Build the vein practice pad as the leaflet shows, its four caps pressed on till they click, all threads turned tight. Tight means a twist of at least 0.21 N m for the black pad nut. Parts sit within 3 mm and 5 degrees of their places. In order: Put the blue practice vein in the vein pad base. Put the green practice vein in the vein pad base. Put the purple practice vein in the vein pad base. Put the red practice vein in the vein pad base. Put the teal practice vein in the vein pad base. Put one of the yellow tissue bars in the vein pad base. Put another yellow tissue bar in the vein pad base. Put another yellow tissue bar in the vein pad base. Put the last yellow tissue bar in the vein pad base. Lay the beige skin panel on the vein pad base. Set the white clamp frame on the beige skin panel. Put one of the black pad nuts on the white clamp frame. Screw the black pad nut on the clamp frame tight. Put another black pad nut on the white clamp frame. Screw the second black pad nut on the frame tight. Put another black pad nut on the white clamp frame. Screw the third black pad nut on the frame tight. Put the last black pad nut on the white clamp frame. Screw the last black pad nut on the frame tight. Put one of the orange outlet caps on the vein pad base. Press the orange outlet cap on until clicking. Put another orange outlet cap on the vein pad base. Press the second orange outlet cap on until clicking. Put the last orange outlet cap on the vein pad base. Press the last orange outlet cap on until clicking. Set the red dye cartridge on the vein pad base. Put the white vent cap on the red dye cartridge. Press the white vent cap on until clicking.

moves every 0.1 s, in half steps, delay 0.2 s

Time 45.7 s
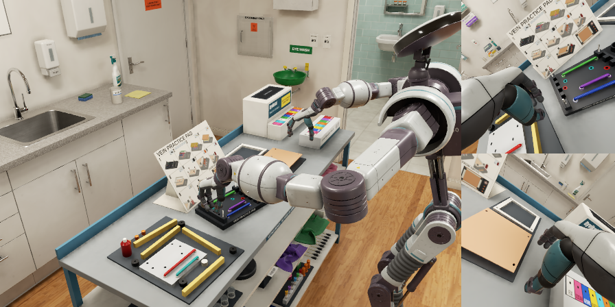C526 R589722753500600501415499553100t522498653i530619655m506619654e722668777 L477723584500600500576500435017t521461653i533424655m509424654e573649485

L440500402500496500500
L442502403500496500500e502488496
L442504403500494500500
L442508405
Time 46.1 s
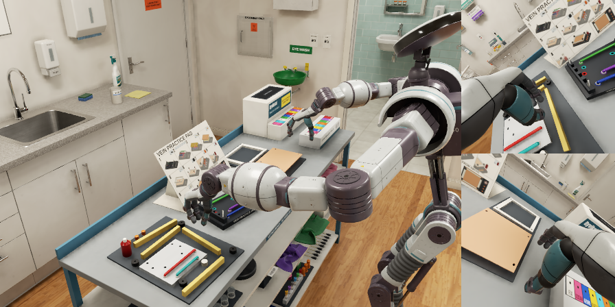C526 R589722753500600501415499553100t522498653i530619655m506619654e722668777 L465723564500600500578500437017t521461653i533424655m509424654e575647482

L446522409498496500500
L449538417498496500500
L461554436498494500500
L475564460
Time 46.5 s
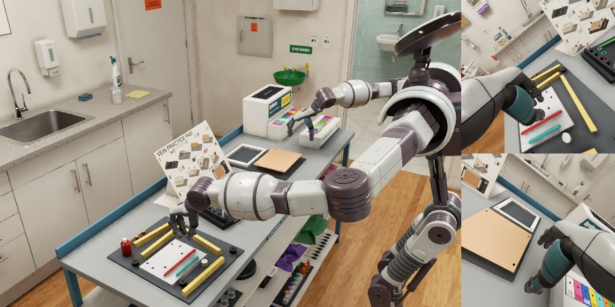C526 R589722753500600501415499553100t522498653i530619655m506619654e722668777 L455725547500600500579500439017t521461653i533424655m509424654e574647483

L489560483
L497548494500498500500
L500526498
L502510502
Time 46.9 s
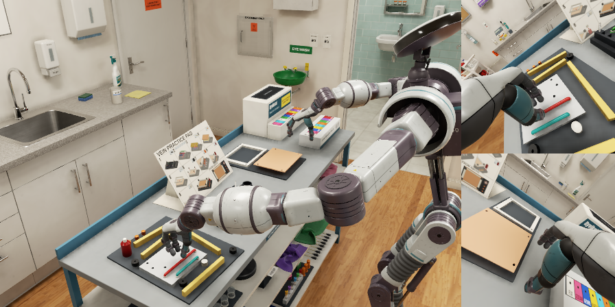C526 R589722753500600501415499553100t522498653i530619655m506619654e722668777 L449737538501600500581499441017t521461653i533424655m509424654e572652486

hold
hold
hold
L500510500498500502500
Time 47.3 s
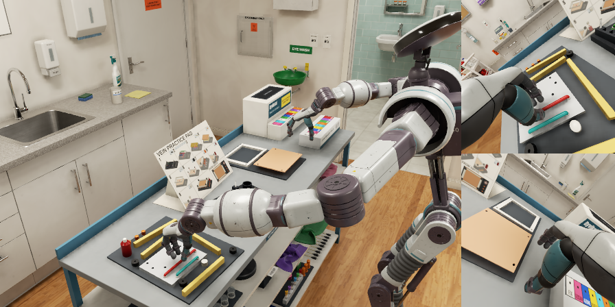C526 R589722753500600501415499553100t522498653i530619655m506619654e722668777 L450740538501600500581499442017t521461653i533424655m509424654e571654487

L500518500
L502522500
L500518500
L500516500
L500514500
